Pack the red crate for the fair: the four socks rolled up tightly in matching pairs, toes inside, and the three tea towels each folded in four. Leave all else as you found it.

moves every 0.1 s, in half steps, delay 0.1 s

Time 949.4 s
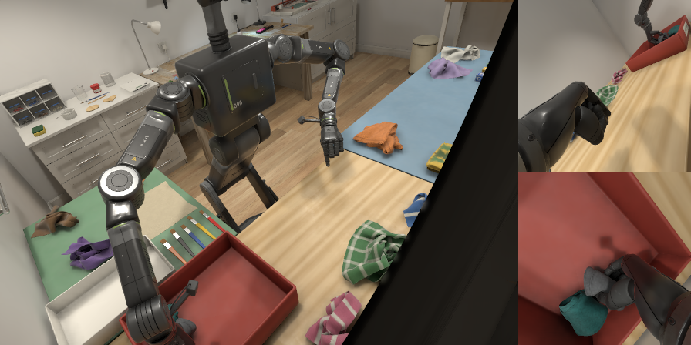C540 R407696325452575545555566449019t515530624i521564625m504564625r487564622l472565609e390611379 L528680461495583444507556583000t521456580i517452625m506456574r490460566l478462560e557627576

R504492498484500481500t500495500i500506500m500506500r500506500l500506500
R503492499484500481500i500503500m500503500r500504500
R503490499484500481500t500495500i500505500m500505500r500505500l500506500
R503490499483500482500
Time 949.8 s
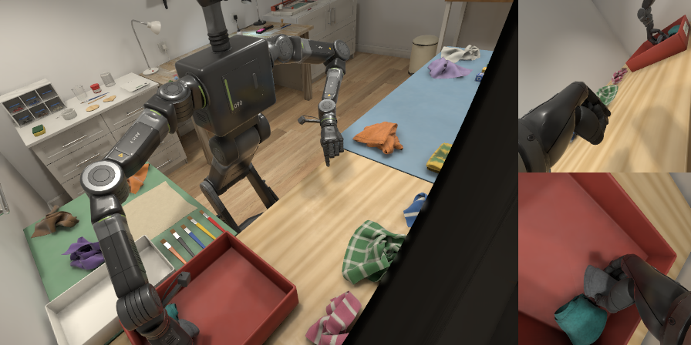C540 R408695324462586535563551442031t515524624i521570625m504570625r487570622l472572609e379608383 L528681461495583444507556583000t521456580i517452625m506456574r490460566l478462560e557627576

R504488498483502482500t500495500i500504500m500505500r500504500l501505500
R505486499484500481500r500503500
R503484499484500481500
R502478501484500484500
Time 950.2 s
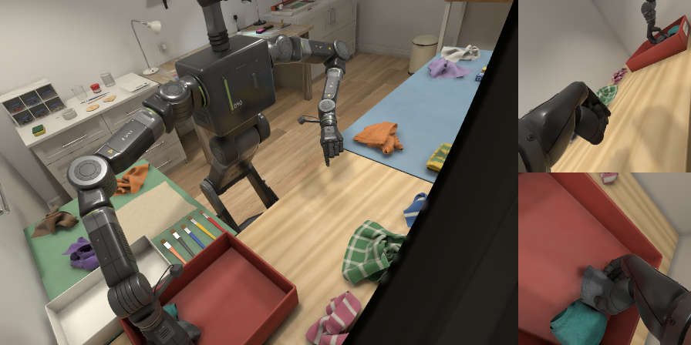C540 R409693323474594524569535436041t515519624i521574625m504575625r487575622l473578609e371605387 L528680461495583444507556583000t521456580i517452625m506456574r490460566l478462560e557627576

R503460499490500489500
R504446500
R505440499
R507438500498498499500
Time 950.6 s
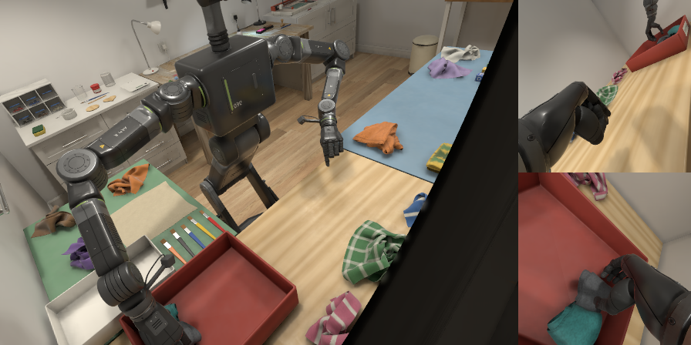C540 R410686323482597516571524434042t515518624i521575625m504576625r487576622l473578609e365602391 L528680461495583444507556583000t521456580i517452625m506456574r490460566l478462560e557627576

R511440502499498497500
R513442506499498497500
R516448508498496499500
R517452506498496499500
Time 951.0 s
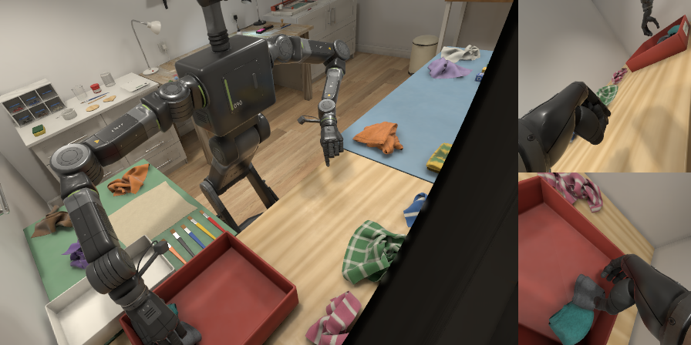C540 R412674323483597515572523435042t515518624i521575625m504576625r487576622l473578609e362600393 L528680461495583444507556583000t521456580i517452625m506456574r490460566l478462560e557627576

R516464505498498499500
R511476504
hold
R503494499
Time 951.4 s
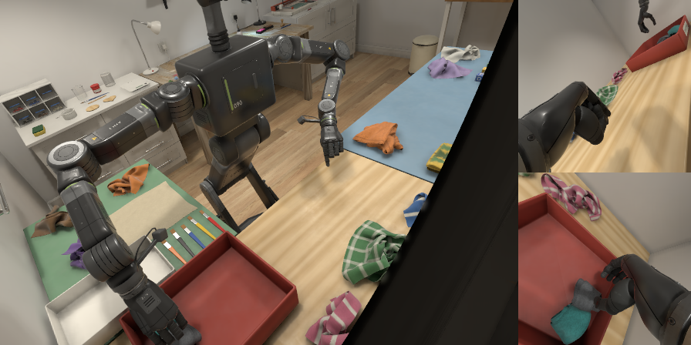C540 R414666324484598513573521436042t515518624i521575625m504576625r487576622l473578609e360598394 L528680461495583444507556583000t521456580i517452625m506456574r490460566l478462560e557627576

R502498501
hold
R507496504499500497500
R522490511498500496500
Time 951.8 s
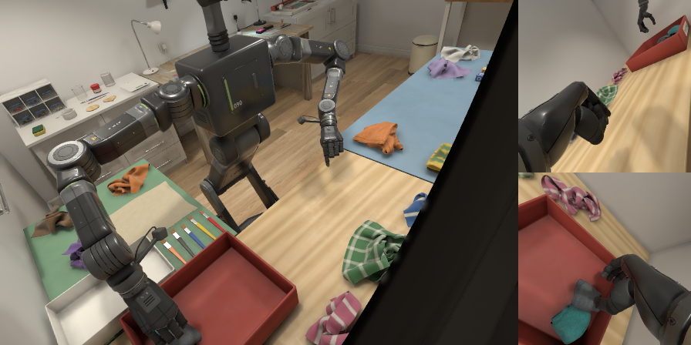C540 R414666324484598513574521436042t515518624i521575625m504576625r487576622l473578609e360598394 L528680461495583444507556583000t521456580i517452625m506456574r490460566l478462560e557627576

R539484521494500494500
R557478530490500489500
R571476538489500487500
R583476541488500486500
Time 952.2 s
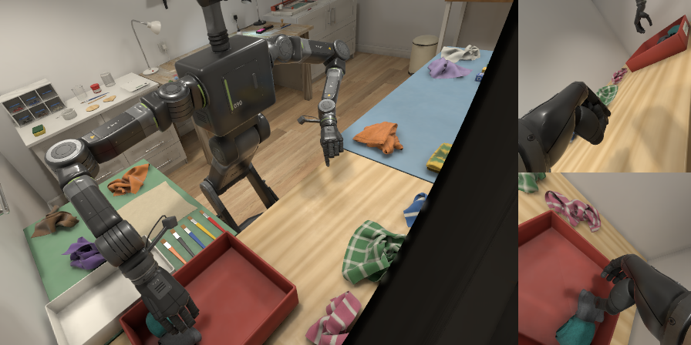C540 R424662329490599508575513435042t515518624i521575625m504576625r487576622l473578609e358598395 L528680461495583444507556583000t521456580i517452625m506456574r490460566l478462560e557627576

R587482541486500485500
R593488540485500482500
R594496538485500482500
R595498536485502482500
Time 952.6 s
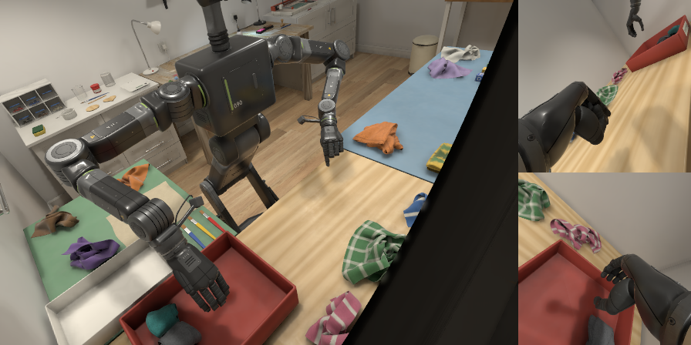C540 R442659337502600498575497434042t515518624i521575625m504576625r487576622l473578609e358598396 L528680461495583444507556583000t521456580i517452625m506456574r490460566l478462560e557627576

R597500533485502482500
R596500530485502482500
R598500527484502484500e546514467
R599498525484502484500
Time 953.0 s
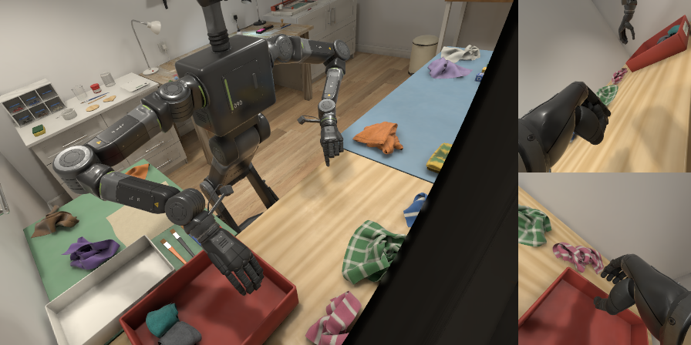C540 R463660343514598487573481434042t515518624i521575625m504576625r487576622l473578609e364601391 L528680461495583444507556583000t521456580i517452625m506456574r490460566l478462560e557627576

R588496520486502485500
R551502512492502490500
hold
R498498499
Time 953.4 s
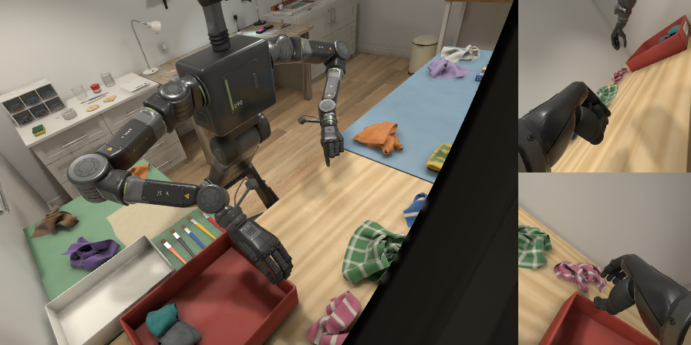C540 R478660346522595479570469435042t515518624i521575625m504576625r487576622l473578609e374604385 L528681461495583444507556583000t521456580i517452625m506456574r490460566l478462560e557627576

hold
hold
hold
Lt500500504i500496501m500500502
Lt499503521i499480504m499498516r500501507l500500502
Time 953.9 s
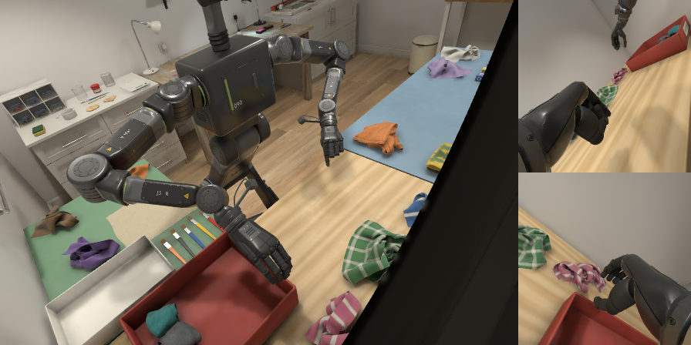C540 R478659346522595479570469435042t515518624i521575625m504576625r487576622l473578609e374605385 L528680461495583444507556583000t521456580i517452625m506456574r490460566l478462560e557627576

Lt497523540i500460503m498486536r499498528l501503518
Lt495545540i502450499m498455547r498469552l497484542
Lt496550524i504465497m499441535r498442547l494450545
Li504481496m500451515r499441527l493437526
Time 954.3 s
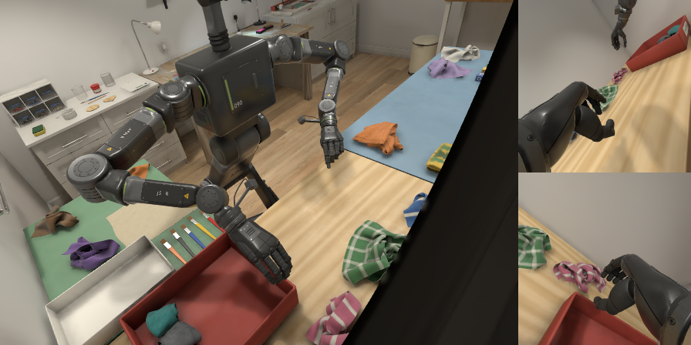C540 R478659346522595479570469435042t515518624i521575625m504576625r487576622l473578609e374605385 L528681461495583444507556583050t517485624i517407627m504431619r489448609l477459591e557627576

Lt499518497i503492498l496454504
Lm500492499r500483498l500479494
Lr499491498l500490495
R506500501500498500500t500498500i500502500m500502500r500502500l500502500
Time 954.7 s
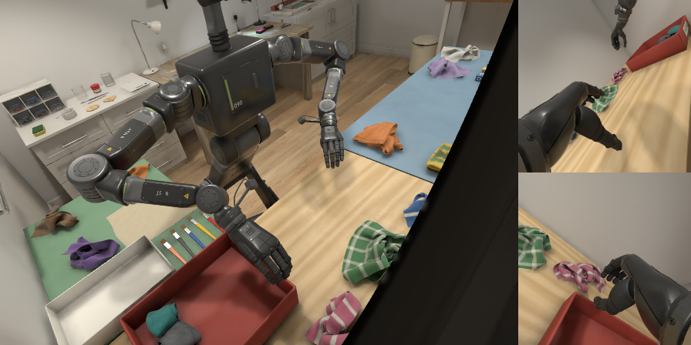C540 R478659346522595479570469435042t515518624i521575625m504576625r487576622l473578609e374605385 L528680461495583444507556583096t515511623i521396625m504394625r488397622l472401605e557627576

R516504505502494501500
R530510509502488504500
R544516512503480507500
R553520516503476507500
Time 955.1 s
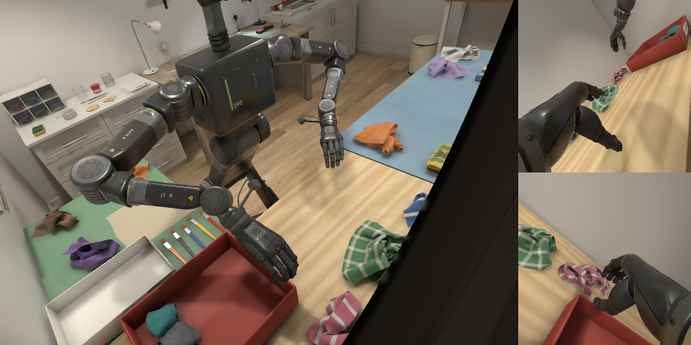C540 R482661347522596481574471440045t514517624i521577625m504577625r487578622l473580609e376605384 L528680461495583444507556583096t515512623i521395625m504394625r487393621l472396602e557627576

R557526518503474507500
R559530519503472507500
R560530517503470507500
R556532515505472508500
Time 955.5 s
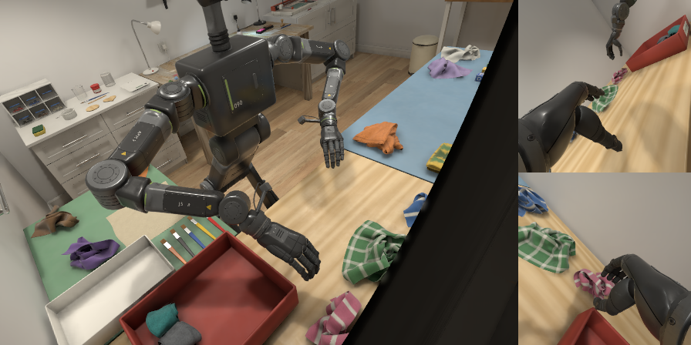C540 R494667351520597488586477455046t515517624i521577625m504578625r487578622l473580609e386607380 L528681461495583444507556583096t515512623i521395625m504394625r487393621l472396602e557627576

R555534514504472509500e564492483
R552538515502470508500
R550538514503470507500
R550540514503472507500
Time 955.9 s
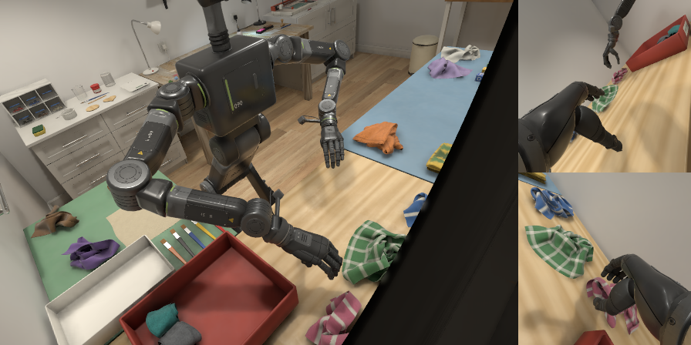C540 R506675355516599495595483475046t515517624i521577625m504578625r487578622l473580609e400607376 L528681461495583444507556583096t515512623i521395625m504394625r487393621l472396602e557627576

R551540512502470508500
R551544512501470510500
R549546511500468512500
R546550509498468511500
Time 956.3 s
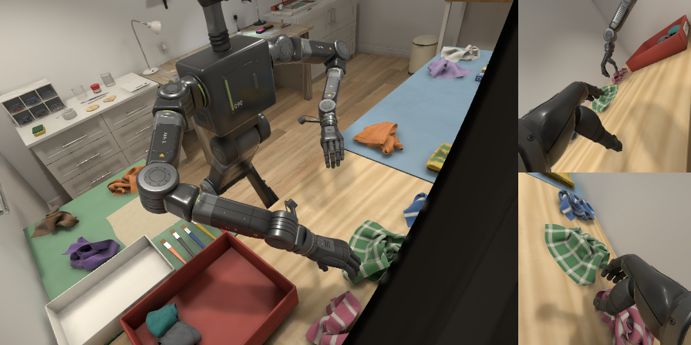C540 R517685357510600499599490496046t515517624i521577625m504578625r487578622l473580609e415611376 L528681461495583444507556583096t515512623i521395625m504394625r487393621l472396602e557627576

R537554508499470509500
R525556506499474509500
R514554504499484506500
R505548503497492505500
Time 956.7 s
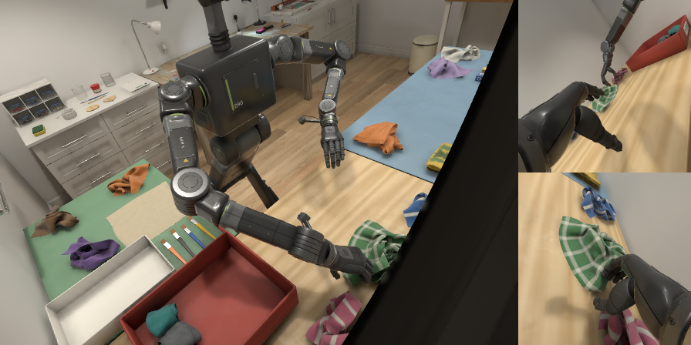C540 R524696359502600501599498516046t515517624i521577625m504578625r487578622l473580609e431622380 L528681461495583444507556583096t515512623i521395625m504394625r487393621l472396602e557627576

R502538501498496503500
R500524500499498502500t501501500r500497500l500497500
R498512499t501506500i500498500m500499500r500495500l500494500
R496510500499500497500t501512499i499495500m500499500r500495500
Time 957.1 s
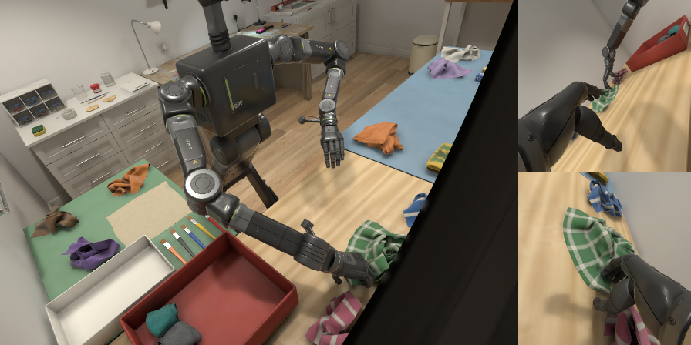C540 R525703359501600500598499519045t515516624i521576625m504577624r487576622l473579609e437627384 L528680461495583444507556583096t515512623i521395625m504394625r487393621l472396602e557627576

Rt501518497i499492499m500497500
R497512501500500496500
Rt501520496i500493499m500495500r500498500l500498500
R497510501503500495500t501510499m500496500r500496500l500496500
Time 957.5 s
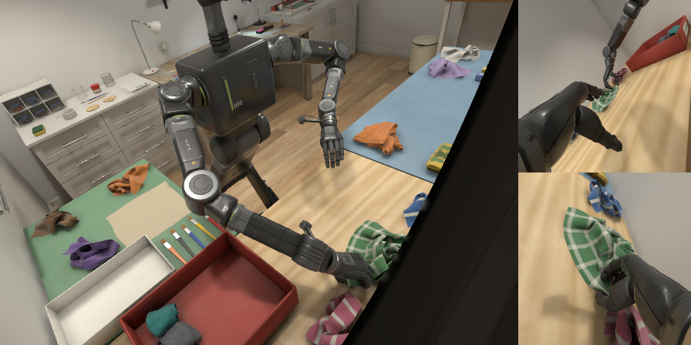C540 R524703359503600500598497519026t515530622i520569624m504574624r487572622l473574609e436627384 L528681461495583444507556583096t515512623i521395625m504394625r487393621l472396602e557627576

Rt501510498i500493499m500495500r500495500l500496500
R493508500502500497500t500507498i500494499m500495500r500495500l500495500
R493508500499500497500t500507498i500494499m500495500r500496500l500496500
R491506499499500497500i500495499m501495500r500496500l500496500
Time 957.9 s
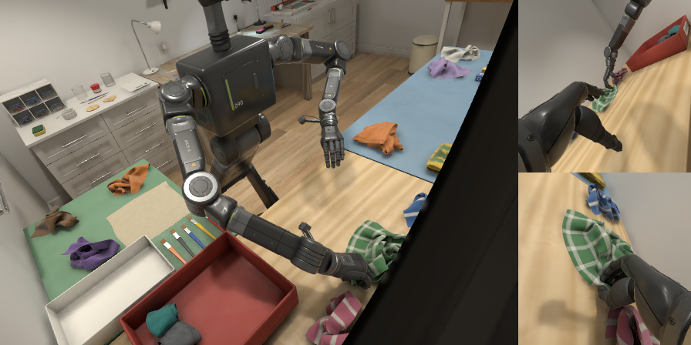C540 R525703359507600501598493519008t516542620i520562623m504568623r487567622l473569609e435629384 L528681461495583444507556583096t515512623i521395625m504394625r487393621l472396602e557627576

R491506499501500498500t500503500i500496500r500497500l500497500
R494506499502500497500t500503500i500496500m500497501r500497500l500497500
Rm500497500r500497500l500497500
R493506500501500498500t500504499i500495499m500497500r500497500l500497500
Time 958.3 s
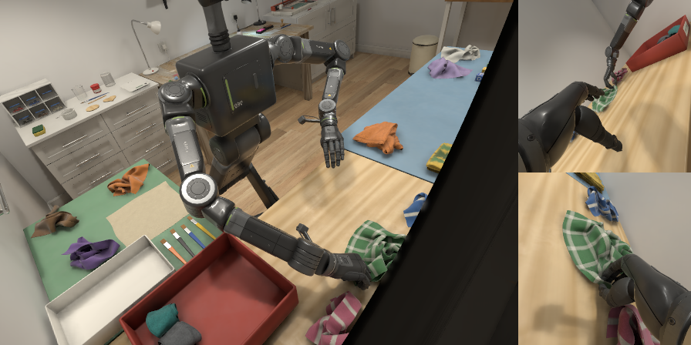C540 R525703359510600502598490519002t516544620i521559623m504563623r487563622l473565609e434630384 L528681461495583444507556583096t515512623i521395625m504394625r487393621l472396602e557627576

Rt500505499i500494499m500497500r500497500l500497500
Rt500505498r500497500l500497500
Rt500506498i500493498m500497500
Ri500493498m500497500r500498500l500498500
Rt500507498i500492498r500498500l500498500
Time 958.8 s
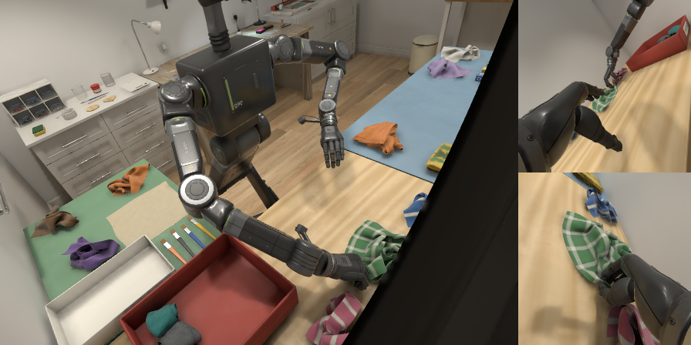C540 R525703359511599502598489519000t517545620i521559624m504559624r487558622l472560609e433630384 L528681461495583444507556583096t515512623i521395625m504394625r487393621l472396602e557627576

hold
Rt500508497m500497499
Ri500491497r500498500l500498500
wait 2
R496506502500500500500t501511495i499489496m500496499
R495502501501500498500t501513494i499488496
R495498501502500497500t501514494
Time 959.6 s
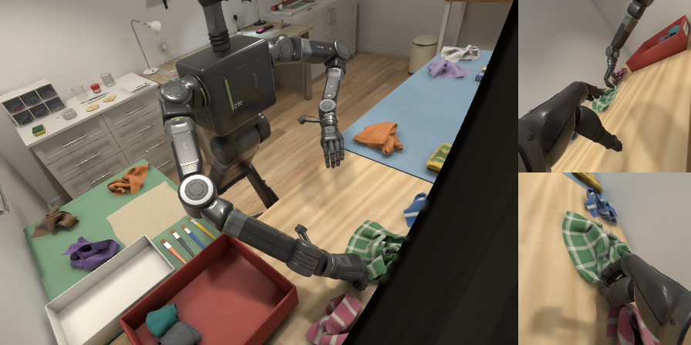C540 R525703359511599502598488519000t517545621i521559625m504558624r487555622l472557609e432630384 L528681461495583444507556583096t515512623i521395625m504394625r487393621l472396602e557627576

R495492501500500496500m500496499
R493482503500502493500i499487496m500495499r500499500l500499500e477490491
R492470505502504489500t501515493
R491456507502508485500i499486495r500498500
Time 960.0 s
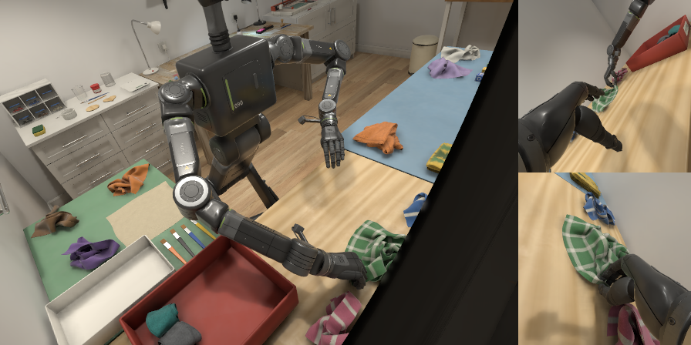C540 R524701360516599502597484518000t517545621i521559625m504557624r487555622l472557609e429630383 L528681461495583444507556583096t515512623i521395625m504394625r487393621l472396602e557627576

R488448509503510483500t501516493m501495498l500498500
R486440512503510479500i500486495
R485436514503510476500t501517493
R484436516502510478500r500499500e438478491
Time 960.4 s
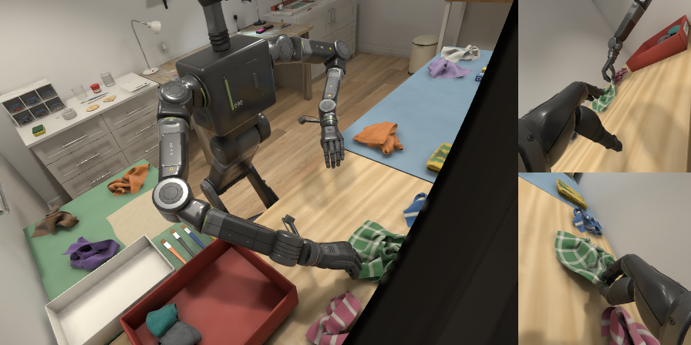C540 R522690362529596503595471511000t517545622i521559625m504557625r487553622l472555609e418627381 L528681461495583444507556583096t515512623i521395625m504394625r487393621l472396602e557627576

R485436517502510480500t501517492i499485494m500494497
R486436520501510482500
R486436520501510482500
R485436521501508482500m500494498
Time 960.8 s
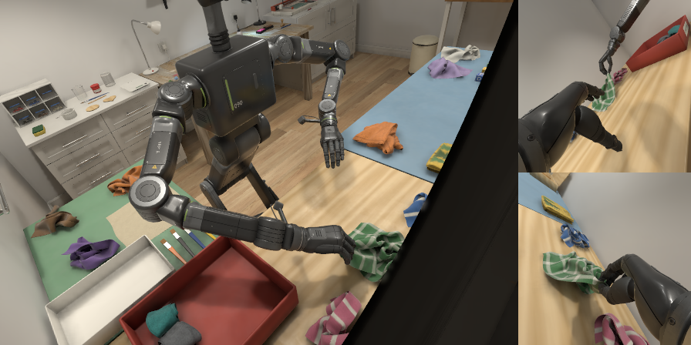C540 R519676365543590500590457503000t517545622i523559626m504557624r487552622l472555609e406622379 L528681461495583444507556583096t515512623i521395625m504394625r487393621l472396602e557627576

R487438522500508484500
R487440525500508484500
R488440528501508482500l500499500
R487440529501508482500e493408489
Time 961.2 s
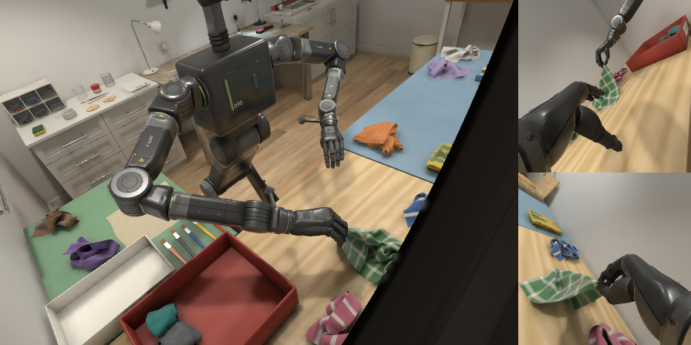C540 R517663370554584497584446498000t516545622i523558625m504557625r487552622l472555609e398613378 L528681461495583444507556583096t515512623i521395625m504394625r487393621l472396602e557627576

R485442526500510484500e491424495
R490464517
R494488506499502497500
R500498500
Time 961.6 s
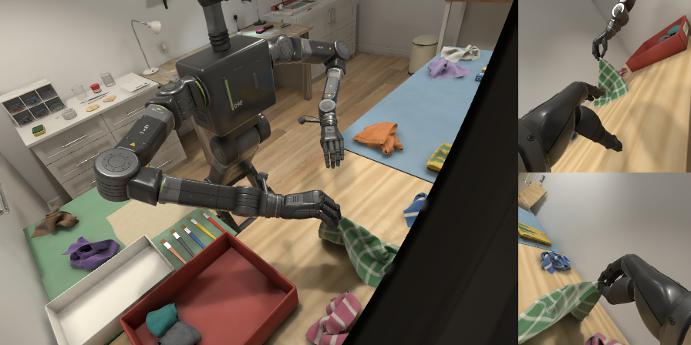C540 R515653374561579494579439493000t516545622i523558626m504557625r487552622l472554609e396598376 L528681461495583444507556583096t515512623i521395625m504394625r487393621l472396602e557627576

hold
hold
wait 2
Rr500499500
hold
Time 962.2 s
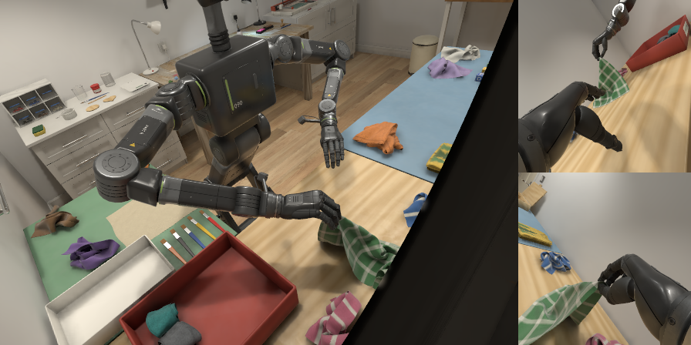C540 R515653374561579494579438493000t516545622i523558626m504557625r487552622l472554609e396599376 L528681461495583444507556583096t515512623i521395625m504394625r487393621l472396602e557627576

R498490503501500498500
R498476508500502496500
R496456514500502493500
R496440519499502490500
R492430521498504487500
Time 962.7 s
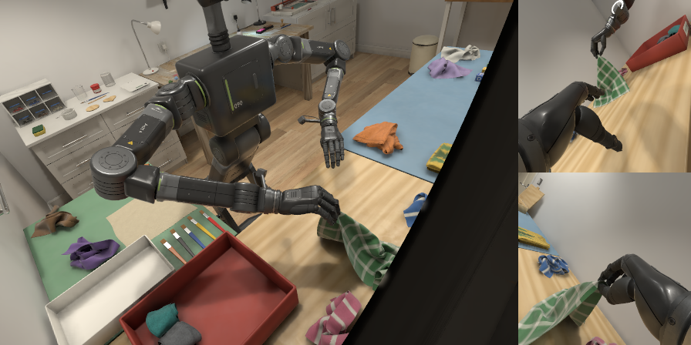C540 R515648375563577494577436493000t516545622i523558626m504557625r487551622l472554609e394596377 L528681461495583444507556583096t515512623i521395625m504394625r487393621l472396602e557627576

R491426523498504485500
R493422524498504485500
R496420523498504485500
R496420523498502485500
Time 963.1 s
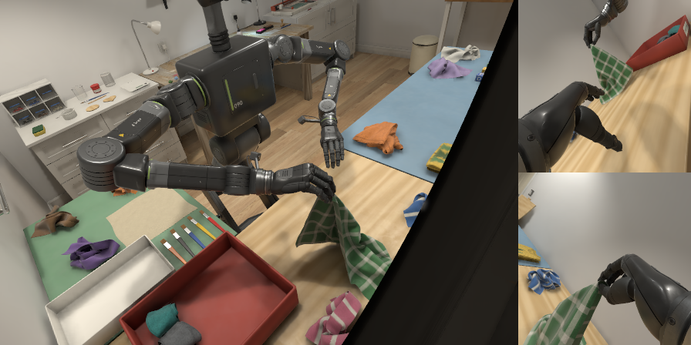C540 R513633380571570491569428492000t516545622i523558626m504557625r487551622l472554609e390590378 L528681461495583444507556583096t515512623i521395625m504394625r487393621l472396602e557627576

R497418521498502485500
R495420520499504486500
R495420520499504486500
R498420520498504485500
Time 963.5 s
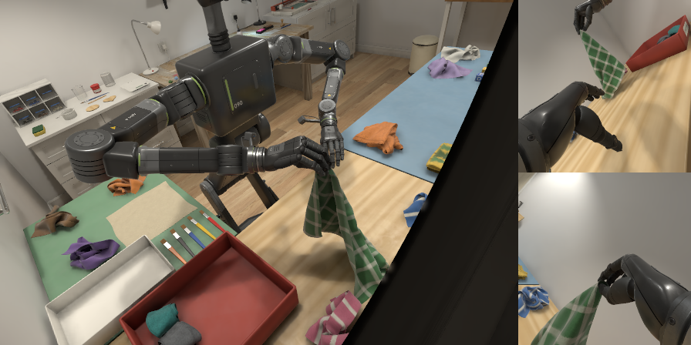C540 R513615384578562488561421491000t516545622i523558626m504557625r487551622l472554609e386584380 L528681461495583444507556583096t515512623i521395625m504394625r487393621l472396602e557627576

R498420520498502485500t502517492
R499418518497502486500
R497418517497502486500
R499420518498504485500
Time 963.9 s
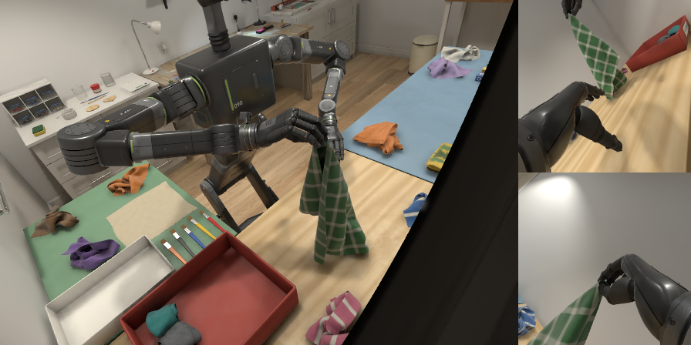C540 R512598388584553485552415491000t516545622i523558626m504557625r487551622l472554609e384580382 L528681461495583444507556583096t515512623i521395625m504394625r487393621l472396602e557627576

R499420518498504485500
R500422516497502486500
R499430513498502487500
R499442509499502490500
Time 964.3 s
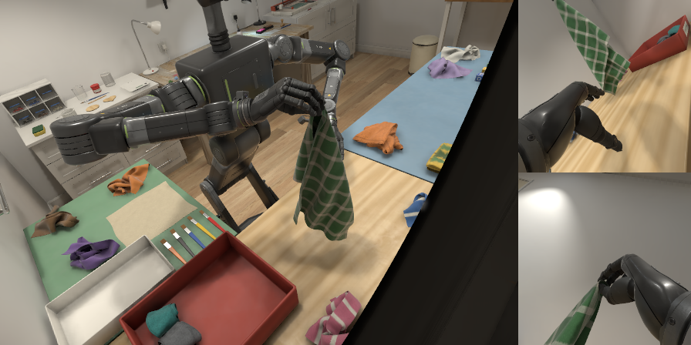C540 R512581392588543482543410492000t516545622i523558626m504557625r487551622l472554609e383575383 L528681461495583444507556583096t515512623i521395625m504394625r487393621l472396602e557627576

R500456507498502492500
R501472503
hold
hold
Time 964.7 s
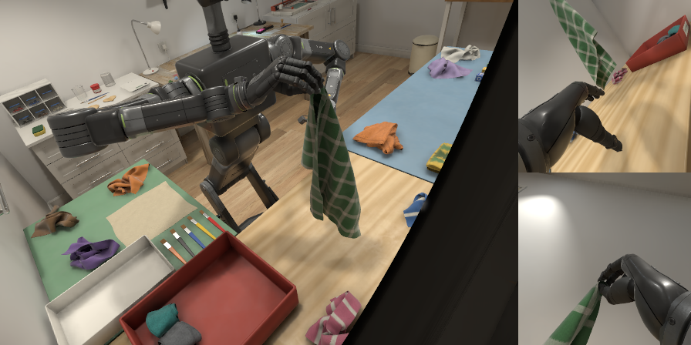C540 R512571394590538481537407492000t516545622i523558626m504557625r487551622l472554609e384571384 L528681461495583444507556583096t515512623i521395625m504394625r487393621l472396602e557627576

hold
hold
hold
hold
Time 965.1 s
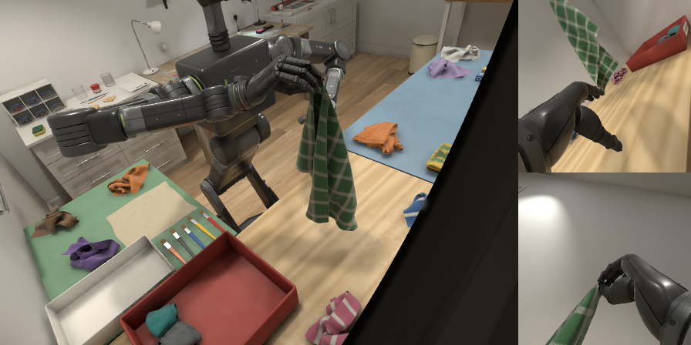C540 R512571394590538481537407492000t516545622i523558626m504557625r487551622l472554609e384571384 L528681461495583444507556583096t515512623i521395625m504394625r487393621l472396602e557627576

hold
hold
hold
hold
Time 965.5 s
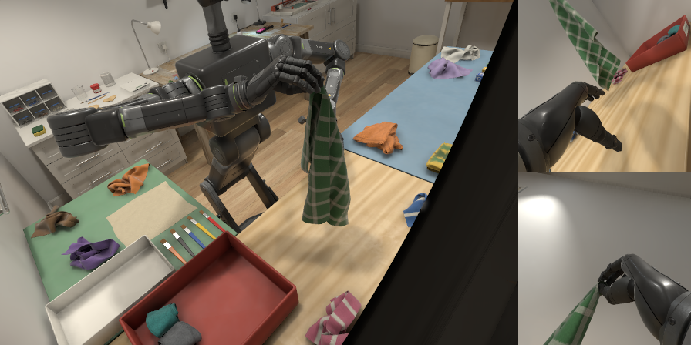C540 R512571394591538481537407492000t516545622i523558626m504557625r487551622l472554609e384571384 L528681461495583444507556583096t515512623i521395625m504394625r487393621l472396602e557627576

hold
hold
hold
hold
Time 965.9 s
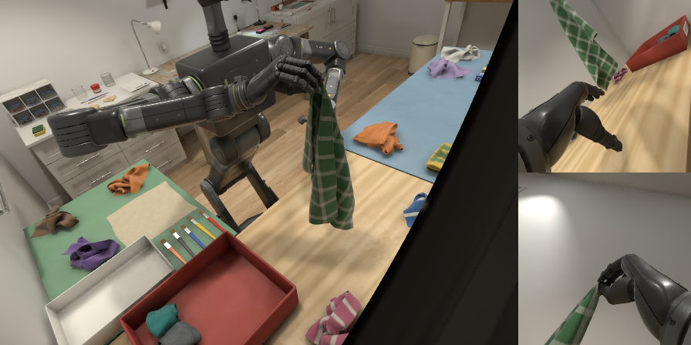C540 R512571394590538481537407492000t516545622i523558626m504557625r487551622l472554609e384571384 L528681461495583444507556583096t515512623i521395625m504394625r487393621l472396602e557627576

hold
hold
hold
hold
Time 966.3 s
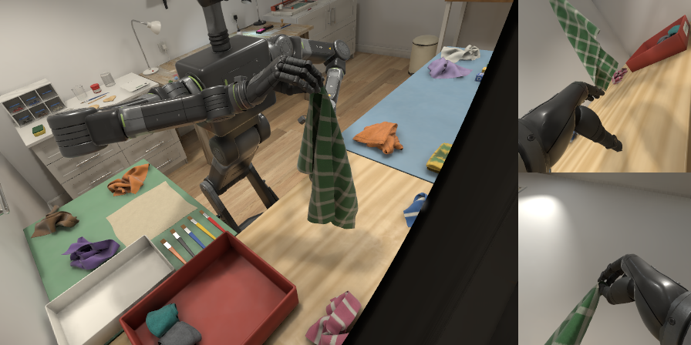C540 R512571394590538481537407492000t516545622i523558626m504557625r487551622l472554609e384571384 L528681461495583444507556583096t515512623i521395625m504394625r487393621l472396602e557627576

hold
hold
hold
hold
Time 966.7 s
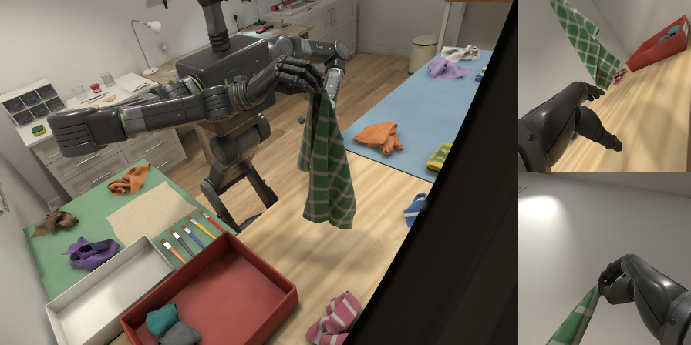C540 R512571394590538481537407492000t516545622i523558626m504557625r487551622l472554609e384571384 L528681461495583444507556583096t515512623i521395625m504394625r487393621l472396602e557627576

hold
hold
hold
hold
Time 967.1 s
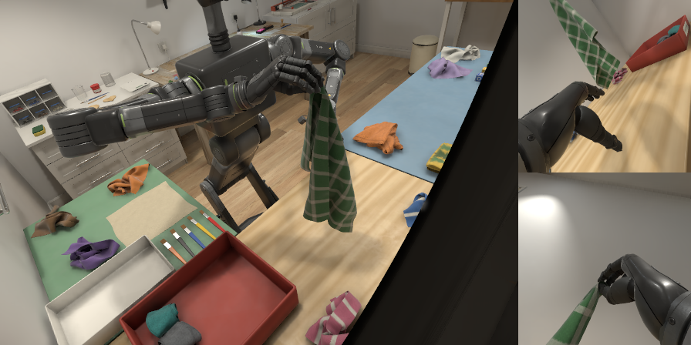C540 R512571394590538481537407492000t516545622i523558626m504557625r487551622l472554609e384571384 L528681461495583444507556583096t515512623i521395625m504394625r487393621l472396602e557627576

hold
hold
hold
hold
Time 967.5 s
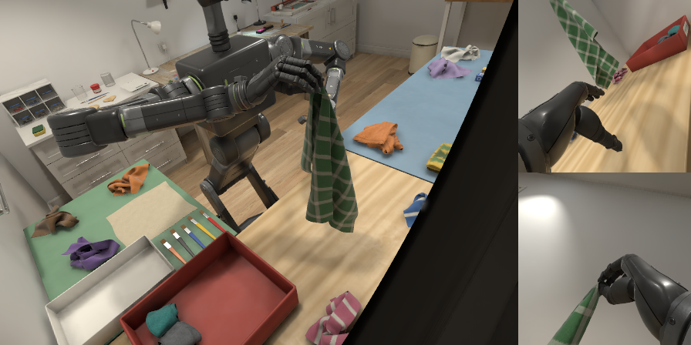C540 R512571394590538481537407492000t516545622i523558626m504557625r487551622l472554609e384571384 L528681461495583444507556583096t515512623i521395625m504394625r487393621l472396602e557627576

hold
hold
hold
hold
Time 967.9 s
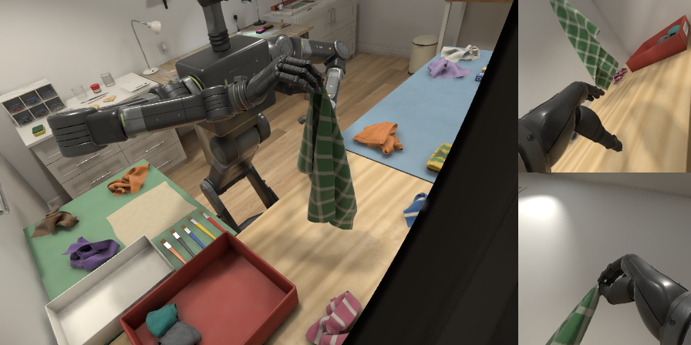C540 R512571394590538481537407492000t516545622i523558626m504557625r487551622l472554609e384571384 L528681461495583444507556583096t515512623i521395625m504394625r487393621l472396602e557627576

hold
hold
hold
hold
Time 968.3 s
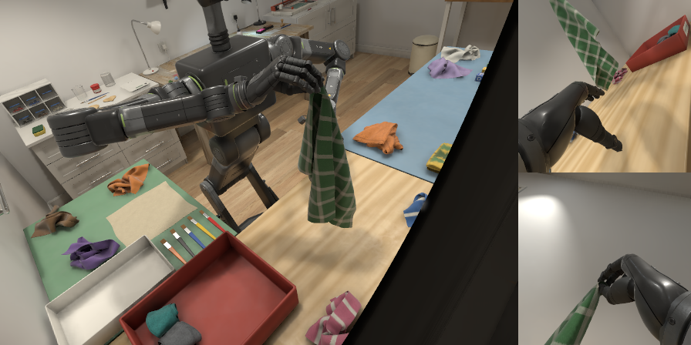C540 R512571394590538481537407492000t516545622i523558626m504557625r487551622l472554609e384571384 L528681461495583444507556583096t515512623i521395625m504394625r487393621l472396602e557627576

hold
hold
hold
hold
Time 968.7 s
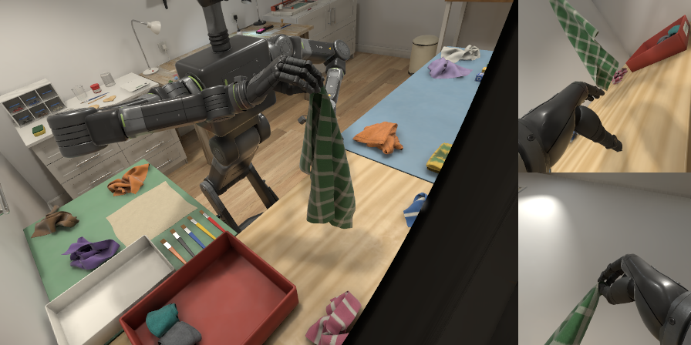C540 R512571394590538481537407492000t516545622i523558626m504557625r487551622l472554609e384571384 L528681461495583444507556583096t515512623i521395625m504394625r487393621l472396602e557627576

hold
hold
hold
hold
